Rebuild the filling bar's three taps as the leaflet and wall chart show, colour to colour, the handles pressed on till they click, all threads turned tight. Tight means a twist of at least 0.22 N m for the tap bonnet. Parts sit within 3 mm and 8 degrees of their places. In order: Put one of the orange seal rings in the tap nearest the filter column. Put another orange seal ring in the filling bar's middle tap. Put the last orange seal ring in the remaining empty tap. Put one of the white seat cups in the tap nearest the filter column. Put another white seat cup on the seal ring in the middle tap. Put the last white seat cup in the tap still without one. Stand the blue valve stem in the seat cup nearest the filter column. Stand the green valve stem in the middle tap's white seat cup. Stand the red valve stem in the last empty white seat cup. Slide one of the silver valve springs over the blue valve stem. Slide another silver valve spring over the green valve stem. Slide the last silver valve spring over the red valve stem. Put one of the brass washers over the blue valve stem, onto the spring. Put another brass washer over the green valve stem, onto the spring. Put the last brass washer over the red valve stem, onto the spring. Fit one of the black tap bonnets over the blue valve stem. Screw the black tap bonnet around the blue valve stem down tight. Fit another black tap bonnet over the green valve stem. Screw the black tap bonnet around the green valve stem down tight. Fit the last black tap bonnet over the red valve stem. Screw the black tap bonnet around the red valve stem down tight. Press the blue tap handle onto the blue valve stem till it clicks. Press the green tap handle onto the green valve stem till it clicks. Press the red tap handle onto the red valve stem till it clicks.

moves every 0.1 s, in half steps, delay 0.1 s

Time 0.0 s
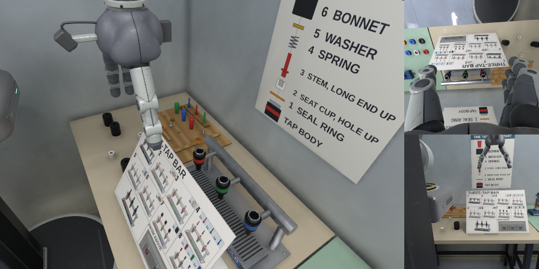C540 R476565345500600500458500591152t500408676i530590678m500590678r470590678e383464353

hold
B501500494
B504500479
R500500498 B507500461
B508500449
B508500447
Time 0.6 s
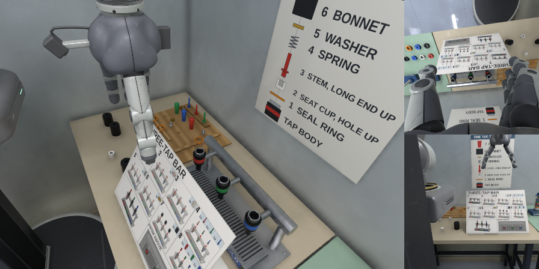C540 R476565335500600500465500594152t500408676i530590678m500590678r470590678e384464352

R498500498 B508500454
B506500468
hold
R500498504
R498498504
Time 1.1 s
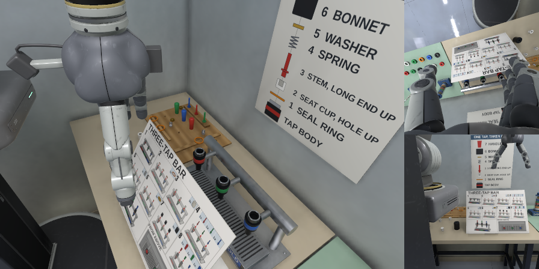C540 R475565320500600500477500597152t500408676i530590678m500590678r470590678e385464348

hold
hold
hold
hold
Ri500501500r500501500
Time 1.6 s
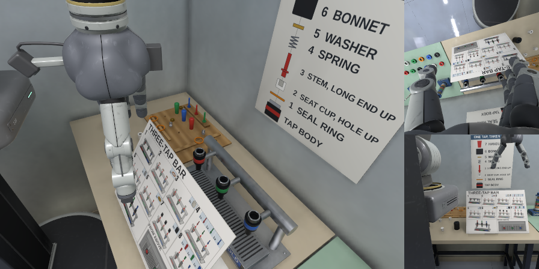C540 R475565321500600500476500597152t500408676i530590678m500590678r470590678e385464348

Ri500507497r500507497
Ri500517491r500517491
Ri500523487r500523487
Ri500522487r500522487
Ri500519487r500519487
Ri500512491r500512491
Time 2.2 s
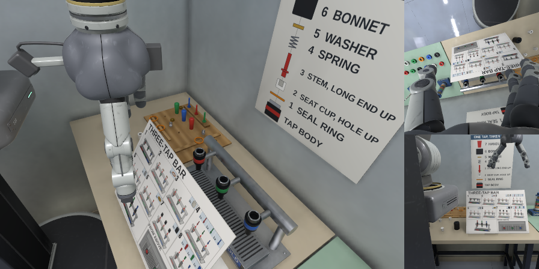C540 R475565321500600500476500597152t500407676i530613666m500590678r470613666e385464348

hold
hold
R493506517t500505500m500495500
R485516537500502500500t500512500m500488500
R474528560500504500500m500489500
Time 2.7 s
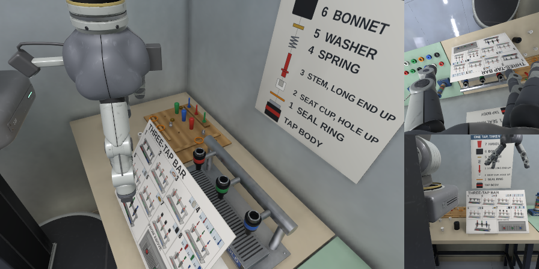C540 R474566322500600500476500597152t500408676i530624657m500589678r470624657e385464349

R469538576500504500500t500510499m500490499
R468544584500504500500t500508499m500490499
R466548587500506500500t500507500m500489500
R468550588500506500500t500507500m500488500
R470552588502506500500t500507500m500488500
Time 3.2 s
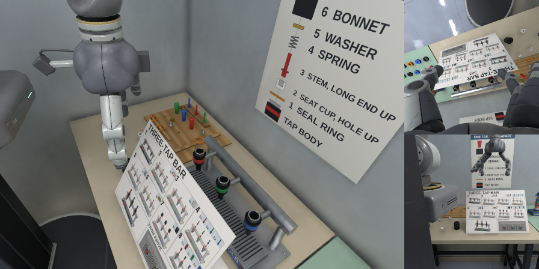C540 R466577343500600499481500598123t500424676i530625657m500570678r470625657e380461359

R474552588502506500500t500507500m500488500
R476552588502506500500t500508500m500488500
R476552588502508500500t500508500m500488500
R478552588502508500500t500509500m500488496
R480552590500506500500t500509499m500488490
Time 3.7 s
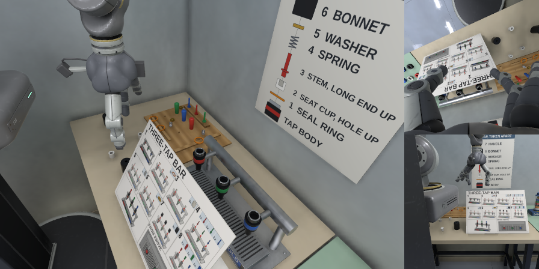C540 R458591368500600500488500599095t500434676i530625657m500552678r470625657e381461362

R482554589502508500500t500510500m500487484e547510479
R484554589502508498500t500510500m500494492e557516480
R486552591502508498500t500510500m500496493e568520491
R488552593502508500500t500511494m500498496e575524505
R490554593502510500500t500512489
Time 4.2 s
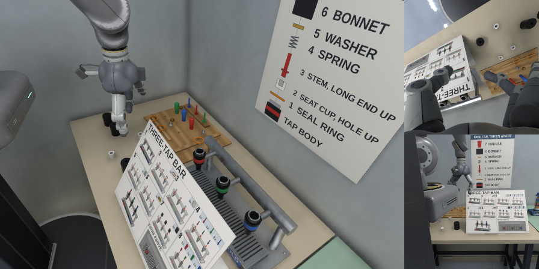C540 R453606393500600499496501600066t500447676i530625657m500536664r470625657e396465359

R492554591502510500500t500512485
R494554591502508498500t500510490m500497498
R496554590502508498500t500508500i500495504m500491496r500495504
R498554590502508500500t500499500i500501500m500501500r500501500
R500554590502508498500t500499496i500501499m500503501r500501499
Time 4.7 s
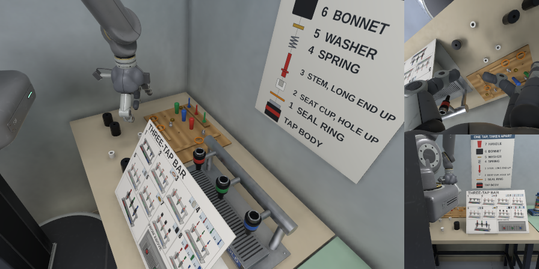C540 R451622418499600499505501600044t500464662i530624658m500531659r470624658e417474369

R502554590502508498500t500499494
R502552590502508498500
R506552590502508498500t500499499
R508554590502506498500
R510554590500506500500
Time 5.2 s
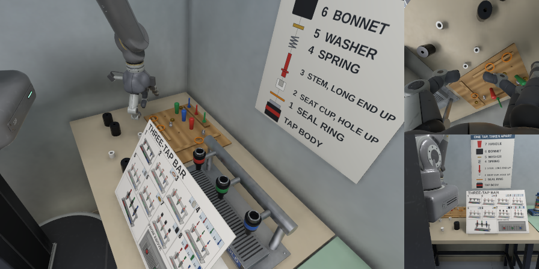C540 R451637444500600500513500599046t500464658i530624657m500534660r470624657e431488390

R512554589500506500500
R514554589502506498500
R514552583e518564559
R513548573502504498500e515562549
R514536553
